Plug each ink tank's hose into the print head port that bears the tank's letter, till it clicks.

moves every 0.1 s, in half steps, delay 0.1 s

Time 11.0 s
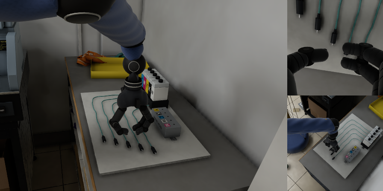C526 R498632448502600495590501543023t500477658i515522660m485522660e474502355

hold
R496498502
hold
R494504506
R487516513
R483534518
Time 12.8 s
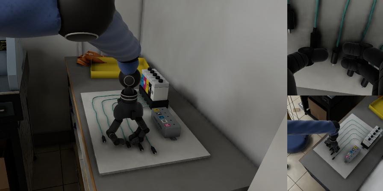C526 R495647452502600495590501543023t500477658i515522660m485522660e473511362

R497506501
R497504501
R497496501
hold
hold
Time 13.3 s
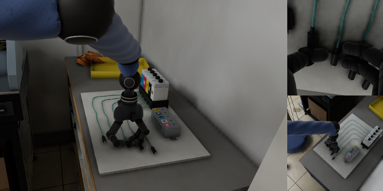C526 R495648452502600495590501543023t500477658i515522660m485522660e473513362

hold
hold
hold
hold
hold
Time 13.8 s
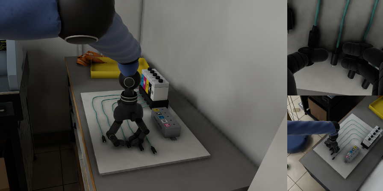C526 R495648452502600495590501543023t500477658i515522660m485522660e473512362

hold
R496502502
R495506504t500505500i500496500m500496500
R495506504i500495500m500495500
Rt500505500m500495500
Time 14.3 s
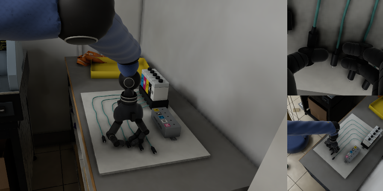C526 R495648452502600495590501543021t500478658i515521660m485521660e473513362

R497502501500500500500t500503500i500496501m500495500
Rt500503500i500496501m500495500
R496502499t500503500i500496501m500495500
Rt500500501i500496501m500495500
Rt500498500i500496501m500500499
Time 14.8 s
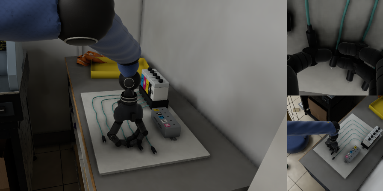C526 R495648452502600495590500543008t500483659i515514659m485514660e473513362

Ri500496501
Ri500495500m500501499
hold
Ri500496500
Rt500503499i500499500m500499500
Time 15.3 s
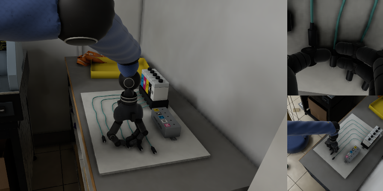C526 R495648452502600495590500543008t500481659i515509659m485514660e473513362

Rt500506498i500498499m500497499
Rt500508497i500497498m500495498
hold
Rm500495498
hold
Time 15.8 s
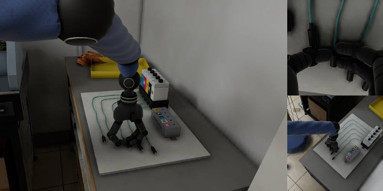C526 R495648452502600495590500543006t500483658i515509659m485514660e473513362

Ri500496499
R497500501500500500500
R497494501506502499500
R497484501513506499500
R500470500520510499500
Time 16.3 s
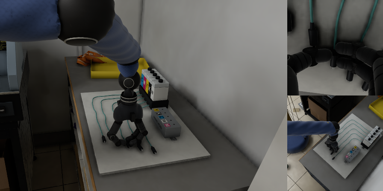C526 R495648452502600497591500542006t500483658i515510660m485513660e473513360

R502458504527512499500
R508450513533514498500
R514446522534516499500e516504412
R517448528534516499500e510506420
R521452533536516497500e508522423
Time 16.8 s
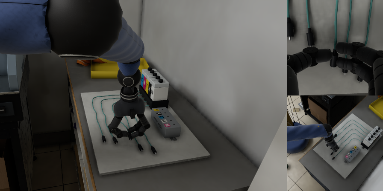C526 R497638455505598520595489530006t500484658i515510660m485513660e478512339

R524456540536516497500e504560423
R525462541536516497500e500570428
R528468541537516498500e496576437
R528470545537516498500e491588441
R529476546536516497500e489584452
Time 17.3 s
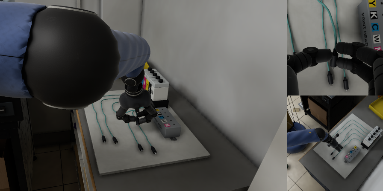C526 R506625467512585550598481509006t500484658i515510660m485513660e478528318

R528480548537516496500
R530480552537516496500
R529486551537516496500
R530488552538516497500
R530492552538516497500
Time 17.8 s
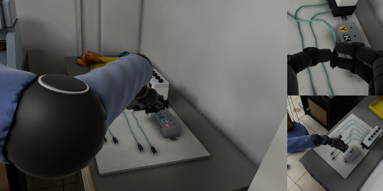C526 R514620479522568570597479490006t500484658i515510660m485513660e476541313

R531494554538516497500e471600504
R530498556537518496500e464608514
R531506554537518496500e463602523
R528508555537518496500e463592533
R528514552537518496500e459590543
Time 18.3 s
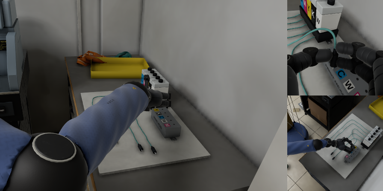C526 R525619494536541584593484468006t500484658i515510660m485513660e467568317

R525516548538518494500e457588550
R518522541538518494500
R511522534537516496500
R507518522531514497500
R503512514524512497500
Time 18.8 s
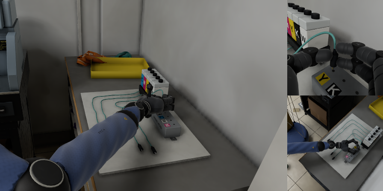C526 R532623504549513586587495452006t500484658i515510660m485513660e456588328

R497506508514508497500
hold
hold
hold
hold
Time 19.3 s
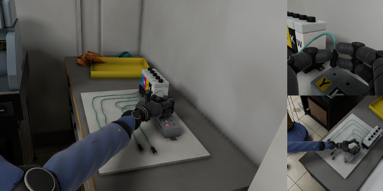C526 R532624505553506585585498448006t500484658i515510660m485513660e453592331

hold
R497498505
hold
hold
hold
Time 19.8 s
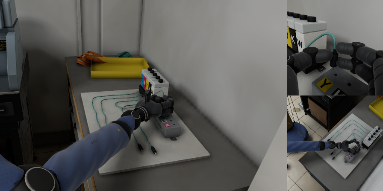C526 R532624506553505585585498448006t500484658i515510660m485513660e453592332

R497498501
R498500499499500497500
R501504496
R502506494499500497500
R502506494499500494500e501498503
R501506496e501498506
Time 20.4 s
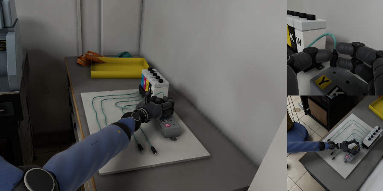C526 R533626505553505585585497448006t500484658i515510660m485513660e453593331

R498504499e498500506
R494506501
R496504502
R497504501
R497506501
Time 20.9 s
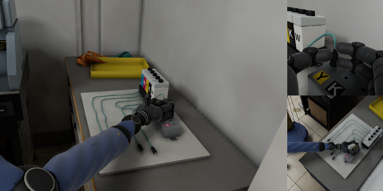C526 R533628504553504585585495448006t500484658i515510660m485513660e452593332

R497498501
hold
hold
hold
hold
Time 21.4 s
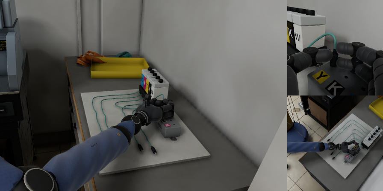C526 R533628504553504585585495448006t500484658i515510660m485513660e452593332

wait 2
R497500501t500509495i500492496m500492496
R497502501t500512493i500490494m500490495
R496506499
R496510499
R497514501i500490495m500490495
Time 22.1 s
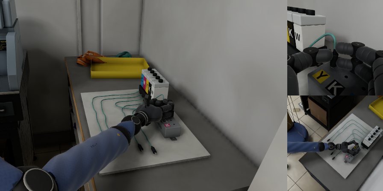C526 R533628504553504585585495448004t500485658i515509660m485513660e452593332

R498518499
R498520499
R498524499
hold
hold
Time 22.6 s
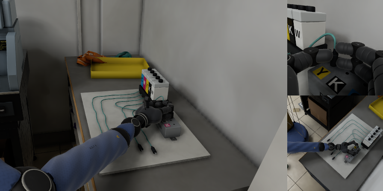C526 R533630504553504585585495448004t500485658i515509660m485513660e451594333

R496508499
R497502498
R498500499
hold
hold
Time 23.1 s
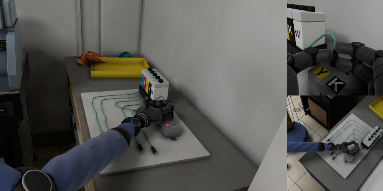C526 R533630504553504585585495448004t500485658i515509660m485513660e451594332

hold
R497498501
R497496501
Rt500510495i500491495m500491495
Rt500508496i500493496m500493496
R497494501
hold
R497496501t500509495i500492496m500492496
hold
hold
Rt500510495
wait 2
Rt500509495
Rt500505497i500496497m500496497
Rt500498500i500505499m500503499
Rt500493501i500511500m500508500
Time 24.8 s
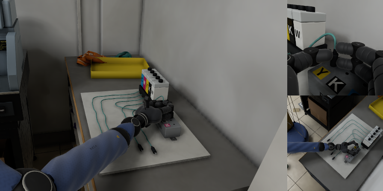C526 R533630504553504585585495448005t500484658i515510660m485513660e451594332

Rt500492501i500512500m500509500
Rt500493500
R497500501t500497500i500503500m500503500
hold
Rt500501500
R494494494494498501500
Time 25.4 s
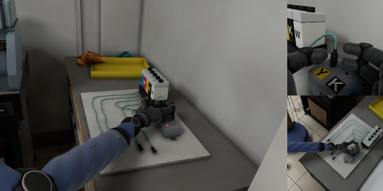C526 R533630504553504585585495448024t500476659i515522660m485522660e451594332

R492490487487494501500
R487482479480490501500
R483482472472488503500
R480480462467484502500
R477478456464482503500e547418447
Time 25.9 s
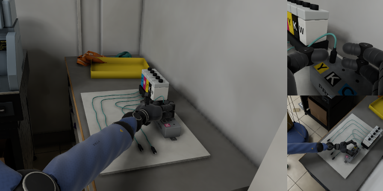C526 R530628500548516586588489453023t500477659i515522660m485522660e457587323

R476480453463482504500e546412454
R477480451463482504500e543412464
R477484451463482504500e538416472
R479484452463482504500e534416482
R479486452463482504500e532416492
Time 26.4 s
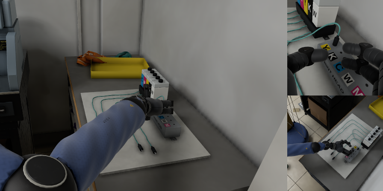C526 R524624487535544583594480471023t500477659i515522660m485522660e467566310

R477486451463484504500
R479488449462484503500
R480490451462482503500
R479492452463482504500
R479494452462484506500e519426532
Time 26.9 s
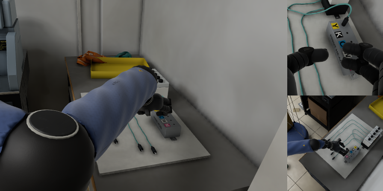C526 R518622472521570568597476495023t500477659i515522660m485522660e475544309

R479496452461484505500e517428540
R481498453462484503500e514430543
R481502453462484503500e511440548
R479506452461484505500e508446556
R480510455461484505500
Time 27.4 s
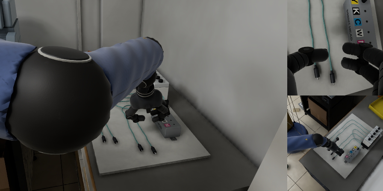C526 R513623460512587547597479514023t500477659i515522660m485522660e478530315

R480516458463484504500
R483522464463484504500
R486526471462484503500
R490528483462484503500e491474610
R491526492464484503500e487466616
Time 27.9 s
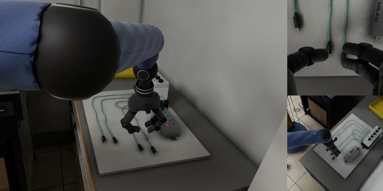C526 R509629448504598518594490533023t500477659i515522660m485522660e478521331

R494518498470486502500e485458613
R496508502476490500500
Re485480565
R497500501e496488531
R498498499498500499500e498492518
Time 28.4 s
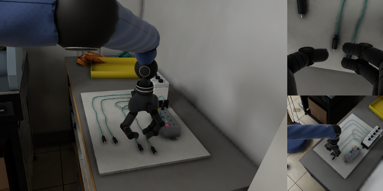C526 R508635446501600496590501543023t500477659i515522660m485522660e475512352

hold
R496500502
hold
hold
hold
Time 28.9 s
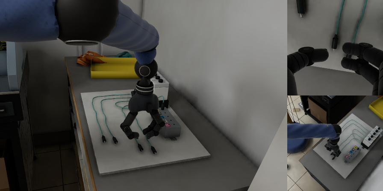C526 R508634446502600495590501543023t500477659i515522660m485522660e475511354

R498500499
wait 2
R497496501
hold
R495504504500498500500
R491516511500496500500
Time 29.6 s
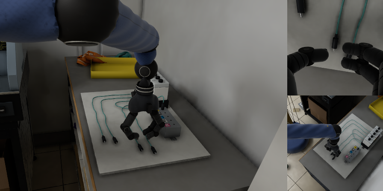C526 R508635446502600495590501543023t500477659i515522660m485522660e475512354

R488532514498494499500
R489546512498494499500
R493548507
R496536502500498500500
R497522501
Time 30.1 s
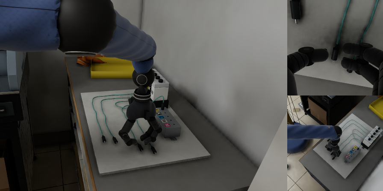C526 R507644448502600495588501547023t500477659i515522660m485522660e474518357

R497518498
R498512499
hold
Rm500499500
Rt500504500i500498501m500496500
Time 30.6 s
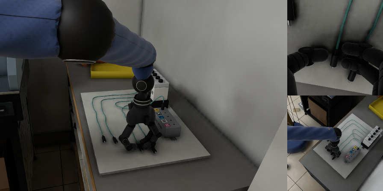C526 R507648448502600495588501547022t500477658i515521659m485522660e474520358

Ri500497501m500495500
R496502499t500504500m500495500
Rt500503500i500497501m500495500
Rt500503500i500497501m500495500
Rt500503500m500495500
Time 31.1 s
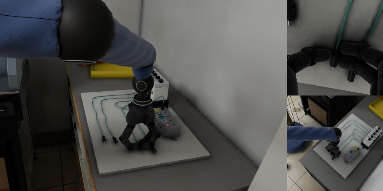C526 R507649448502600495588501547013t500482658i515517658m485516660e474520358

Rt500503500i500497501m500495500
Rt500498500i500497501m500501500
Ri500497501m500501500
Rt500498500i500496501
hold
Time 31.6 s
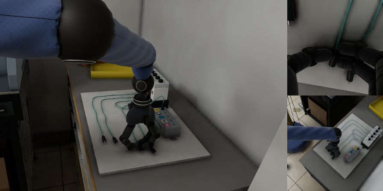C526 R507649448502600495588501547010t500482658i515513659m485514660e474520358

Ri500497501
Ri500497501
Ri500496501
hold
Rt500503499i500501500m500498499
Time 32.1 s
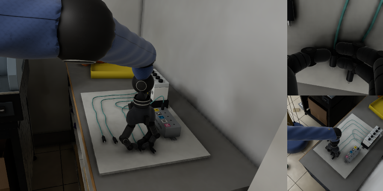C526 R507648448502600495588501547008t500481658i515510659m485514660e474520358

Rt500506498i500499499m500496498
Rt500508497i500498498m500495497
Ri500497499m500495498
hold
hold
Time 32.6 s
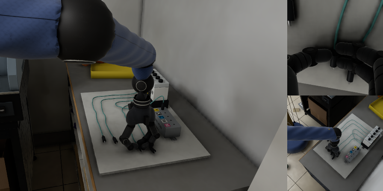C526 R507649448502600495588501547006t500483658i515510658m485514659e474521358

hold
hold
hold
R498494499506502499500e505498489
R498484499511506498500
